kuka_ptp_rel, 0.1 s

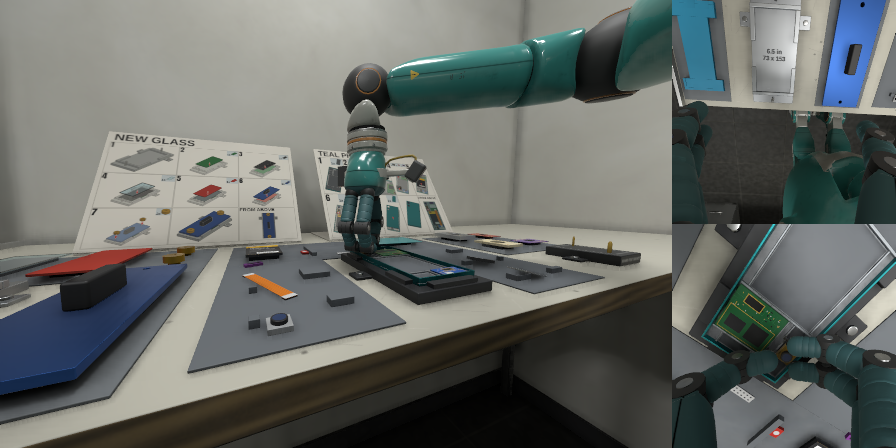R joints 117 75 -79 113 -79 87 111, 479 -201 19, 0 -1 -100, -67 74 0, 7, tips 0 -14 129, 12 11 131, -12 11 131. L joints 139 86 -67 119 -53 107 -18, 367 217 214, 0 0 -100, 0 -100 0, 126, tips 0 75 145, 12 -74 147, -12 -74 147. Torso joints 364. Base. Camera 178 -33 89, 93 -36 -8, -36 -93 0

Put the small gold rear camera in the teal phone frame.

R: GRIP(7.4)
R: SET_thumb({thumb_x 0.0, thumb_y -2.0, thumb_z 1.0})
R: SET_index({index_x 0.0, index_y 2.0, index_z 1.0})
R: SET_middle({middle_x 0.0, middle_y 2.1, middle_z 0.7})
